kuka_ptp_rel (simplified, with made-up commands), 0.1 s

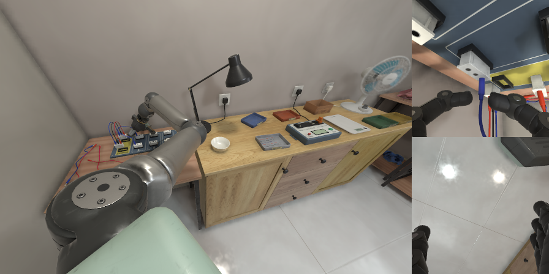R joints -9 107 -8 135 -66 1 45, 322 -411 -5, 0 0 -100, 0 100 0, 126, tips 0 -75 145, 23 74 147, 0 74 147, -23 74 147. L joints 73 21 80 80 64 -8 -159, 288 846 51, -23 58 -78, -92 -38 -1, 17, tips 0 18 129, 23 -102 129, 0 -16 130, -23 -101 131. Torso joints 602. Base. Head 45 38. Camera 114 61 551, 55 56 -62, 71 -71 0

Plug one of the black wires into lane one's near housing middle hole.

L: PTP_REL {A1 0.35, A2 -1.85, A3 -0.84, A4 1.60, A5 0.79, A6 0.93, A7 0.92}
L: GRIP(16.0)
